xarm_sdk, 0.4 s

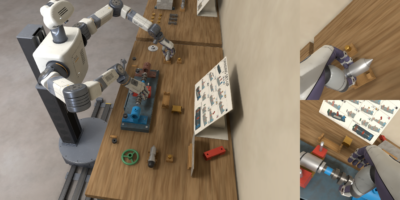R 490 -95 148, 0 16 -99, 100 -1 0, 61, tips 15 9 124, 21 84 125, 4 85 125, -13 84 122, -27 87 109. L 616 422 46, 0 0 -100, -100 -1 0, 20, tips 13 -33 123, 23 -67 126, 6 -69 124, -10 -41 57, -22 -41 52. Base. Camera 691 -1041 1145, -10 67 -74, 99 14 0
right.set_servo_cartesian([490.0, -95.1, 147.6, -180.0, -9.2, 89.5])
right.set_gripper_position(538)
right.move_thumb(15.1, 8.8, 124.2)
right.move_index(21.2, 84.5, 125.3)
right.move_middle(4.3, 84.7, 124.8)
right.move_ring(-12.8, 84.4, 122.0)
right.move_little(-27.1, 86.6, 109.3)
left.set_servo_cartesian([616.3, 422.2, 45.8, 179.9, 0.2, -89.7])
left.set_gripper_position(179)
left.move_thumb(12.9, -32.9, 123.3)
left.move_index(23.0, -67.1, 125.6)
left.move_middle(5.6, -69.2, 124.4)
left.move_ring(-9.8, -40.7, 57.2)
left.move_little(-21.5, -40.5, 52.0)
base.move(0.0, 0.0, 0.0)

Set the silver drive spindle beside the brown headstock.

right.set_servo_cartesian([488.8, -95.6, 148.3, -180.1, -9.2, 89.5])
right.set_gripper_position(537)
right.move_thumb(15.2, 8.0, 124.1)
right.move_index(21.2, 85.2, 124.9)
right.move_middle(4.4, 84.5, 124.7)
right.move_ring(-12.7, 84.6, 122.0)
right.move_little(-27.1, 86.7, 109.2)
left.set_servo_cartesian([553.8, 375.5, 88.6, 179.9, 0.6, -90.2])
left.set_gripper_position(48)
left.move_thumb(20.2, -68.1, 106.3)
left.move_index(21.0, -42.4, 116.5)
left.move_middle(5.3, -58.5, 120.0)
left.move_ring(-9.8, -40.9, 56.7)
left.move_little(-21.4, -41.1, 51.4)
base.move(0.0, 0.2, 0.0)
